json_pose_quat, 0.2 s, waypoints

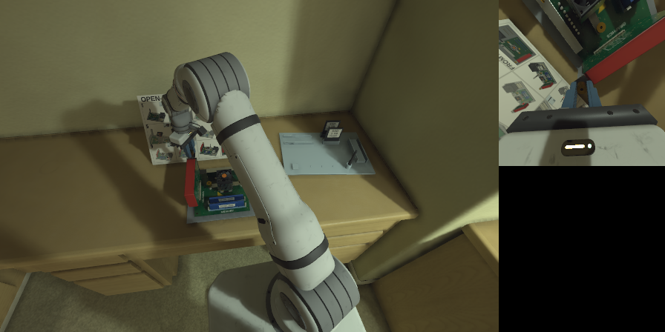R 631 252 141, -1 -1 -100, -82 58 0, 18. Camera 0 136 778, 63 -12 -77, -19 -98 0
{"arm": {"position": [0.631, 0.252, 0.141], "rotation": [0.004, 0.459, -0.888, 0.001], "gripper": 0.018}}

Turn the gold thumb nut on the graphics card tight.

{"arm": {"position": [0.631, 0.252, 0.142], "rotation": [0.001, 0.459, -0.888, 0.003], "gripper": 0.033}}
